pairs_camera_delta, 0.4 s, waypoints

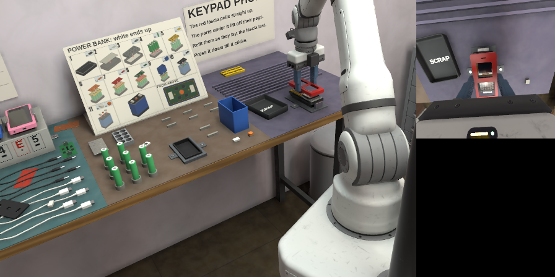R 317 -176 1300, 13 84 53, 88 -34 33, 51. Base. Camera 648, -12 -84 -53

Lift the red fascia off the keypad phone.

position x=+103 y=-56 z=+62 grip=-10 | base forward=+0 left=+0 turn_left=+0.0
